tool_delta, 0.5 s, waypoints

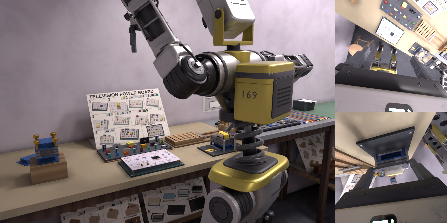R 331 418 1356, -67 66 -34, 46 0 -89, 96. L -89 -3 1164, 0 100 0, 70 0 72, 110. Base. Camera 489, 0 22 98, 100 2 0

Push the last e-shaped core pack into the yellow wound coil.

R491499510500500500490 L500500500 B500500500
